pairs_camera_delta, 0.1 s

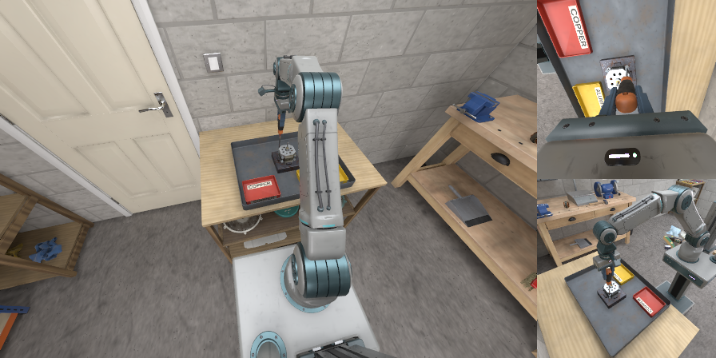R 57 -268 832, -1 61 79, -21 -78 60, 31. Base. Camera 757, 0 -61 -79

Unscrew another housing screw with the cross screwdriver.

position x=+0 y=+2 z=+3 rotation rx=+0.0 ry=-18.5 rz=-23.7 grip=-31 | base forward=+0 left=+0 turn_left=+0.0
